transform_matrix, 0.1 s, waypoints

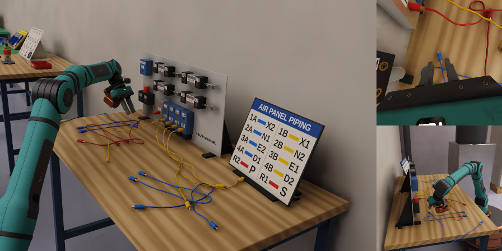R 626 667 76, 32 -44 -84, -80 -60 0, 28. Base. Camera 193 -1059 617, 38 87 -32, 92 -38 5
matrix: 0.506 -0.800 0.322 0.626 -0.671 -0.600 -0.435 0.667 0.542 0.004 -0.841 0.076; gripper: 0.028
base: 0.000 0.000 0.000

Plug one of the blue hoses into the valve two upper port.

matrix: 0.495 -0.807 0.321 0.640 -0.679 -0.590 -0.437 0.648 0.542 -0.002 -0.840 0.028
